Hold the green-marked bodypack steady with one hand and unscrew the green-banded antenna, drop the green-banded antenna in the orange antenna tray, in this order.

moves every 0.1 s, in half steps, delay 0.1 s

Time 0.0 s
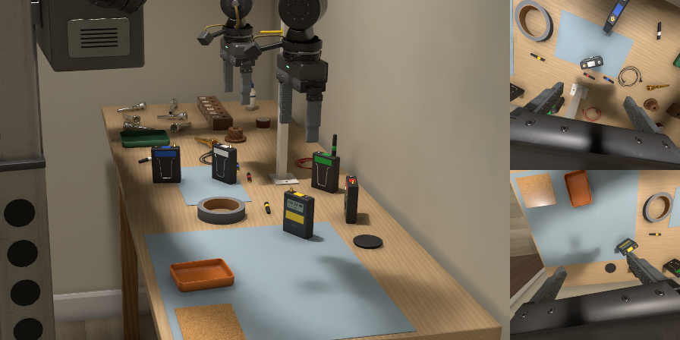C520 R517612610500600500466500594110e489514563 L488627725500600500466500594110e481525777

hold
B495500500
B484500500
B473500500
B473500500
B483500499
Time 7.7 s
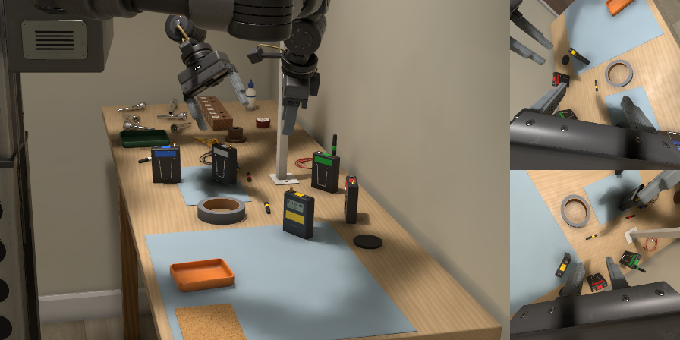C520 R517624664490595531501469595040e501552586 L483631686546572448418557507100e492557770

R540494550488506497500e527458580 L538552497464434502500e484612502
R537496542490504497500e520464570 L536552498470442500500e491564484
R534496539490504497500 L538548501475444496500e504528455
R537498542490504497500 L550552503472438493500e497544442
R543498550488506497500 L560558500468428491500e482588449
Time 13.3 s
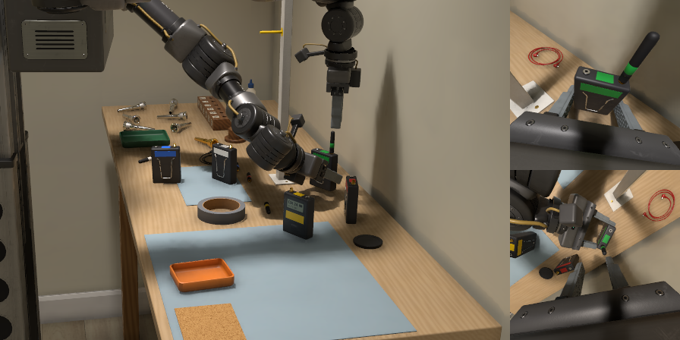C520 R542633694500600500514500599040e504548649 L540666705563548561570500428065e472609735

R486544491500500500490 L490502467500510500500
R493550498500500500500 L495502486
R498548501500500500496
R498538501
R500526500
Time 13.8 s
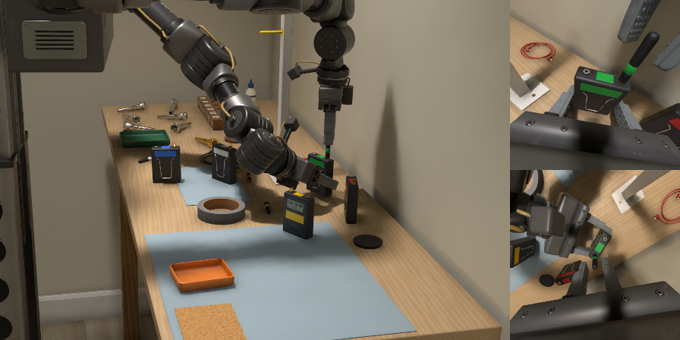C520 R538643692500600499515501599026e505554645 L538667698567548556564500423065e471609732

hold
R500504500
hold
hold
R497500500500500500492
R496500498500500500474
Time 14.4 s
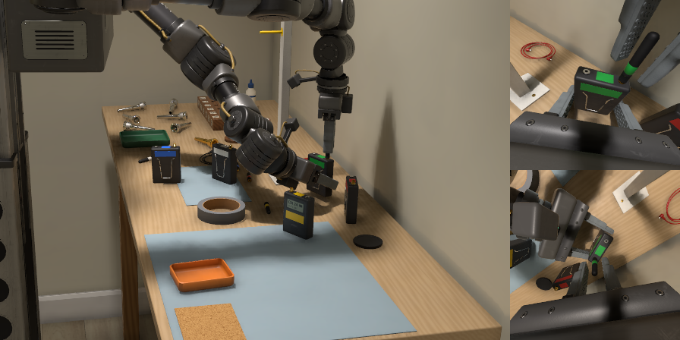C520 R539647692500600499515501599026e505557646 L538667698567548556564500423065e471609732

hold
hold
hold
R498498501500496500500
R498498501500472500500
R500498500500442500500e501484504
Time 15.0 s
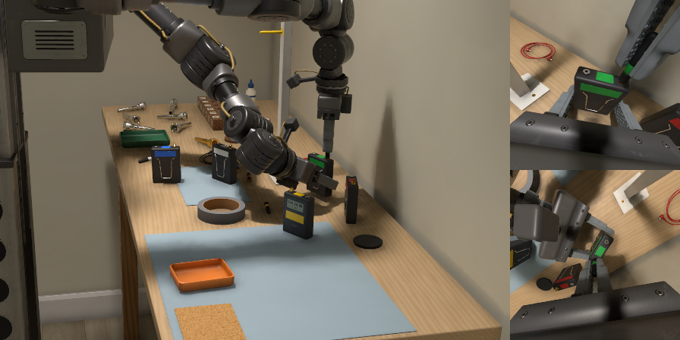C520 R538647692500600500515500599008e505557645 L537667698567548557564500423065e471609732

R500500500500410500500 L500500500500502500500
R500500500500390500500
R498498501500378500500e497466510 L500498500
R497498500500374500500
R497498500500374500500
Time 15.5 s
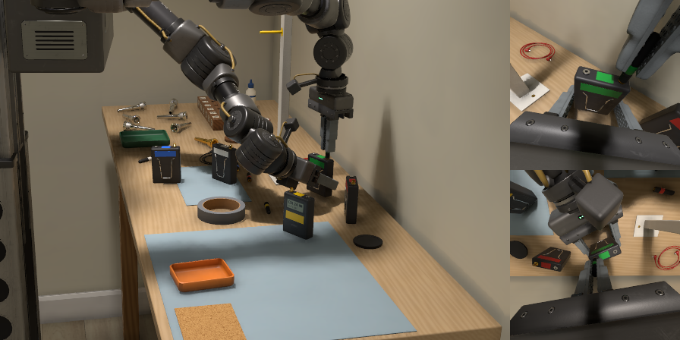C520 R538647692500600500446500584008e505552647 L538667698567548556564500423065e471610733

R497500500500374500500
R500500500498376501500e499492508
R500500500498374501500 Le498502497
R498500501501376502500e498500501
R497498500501374502500e500500497 L500498500
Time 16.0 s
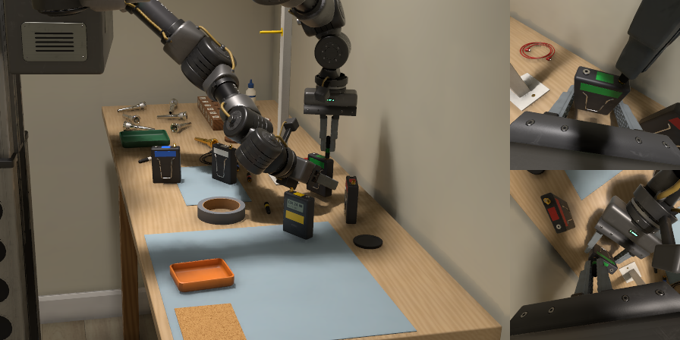C520 R538647692500600499400500497008e504547649 L537667698567548556564500423065e471610733

R496502498500374500500e501512494
R499500498500374500500e500504497
R500500500500376500500e500502503
R498500501498374501500e498498504 Le502500499
R498498501498376501500e501500504
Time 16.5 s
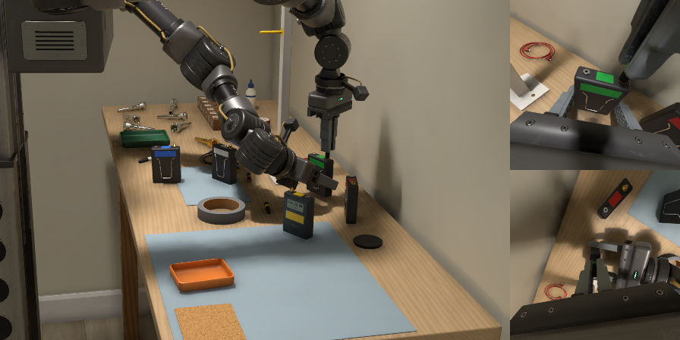C520 R538647692501600500451500413008e505547648 L537667698568548556564500423065e471610732

R497502500500374503500e500504503
R500496500501376502500e499498498
R499500498501374502500e502496499
R497500500500376500500e500500500
R497500500498374501500e501502504
